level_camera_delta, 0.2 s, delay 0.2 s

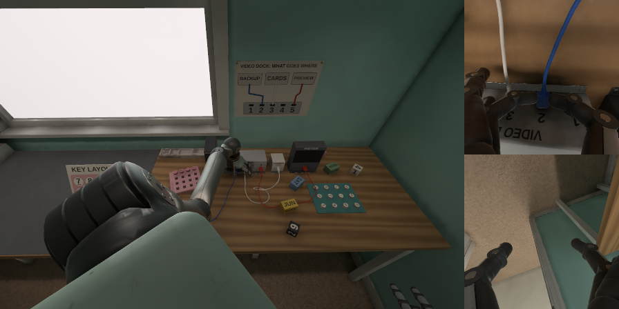R 462 655 12, 32 93 16, 16 -22 96, 85, tips 0 -52 145, 23 102 129, 0 50 147, -23 102 129. L 23 760 655, 10 97 21, -99 9 9, 12, tips 0 18 128, 23 -78 145, 0 -12 131, -23 -77 146. Base. Head 50 44. Camera 1554, 0 69 72, 100 0 0

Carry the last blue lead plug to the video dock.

R500500501500500500501t500500500i500500501m500499500r500499501 L501499502500500499488t500500501i500501500m500501500r500500500 B500500500
